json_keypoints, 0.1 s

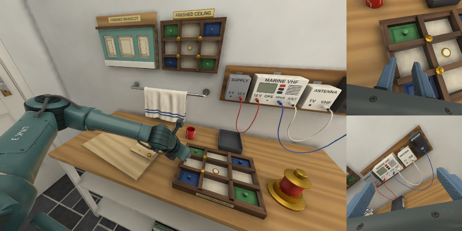R 345 -437 408, 100 4 -7, 1 -92 -40, 110. L 488 120 100, 57 -25 -79, -41 -91 -1, 29. Base. Head 21 30. Camera 114 32 504, 81 30 -50, 35 -94 0
{"right": {"points": [225.2, -441.8, 416.4, 344.1, -377.4, 434.3, 345.4, -496.4, 382.0]}, "left": {"points": [420.3, 149.9, 194.6, 478.4, 97.8, 100.2, 498.3, 142.2, 100.5]}, "base": [0.0, 0.0, 0.000], "head": [0.359, 0.520]}

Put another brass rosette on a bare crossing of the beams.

{"right": {"points": [225.4, -442.2, 416.2, 344.4, -377.8, 434.0, 345.7, -496.7, 381.6]}, "left": {"points": [435.3, 216.8, 197.1, 491.3, 161.5, 103.3, 513.2, 205.0, 103.3]}, "base": [0.1, -0.1, 0.000]}
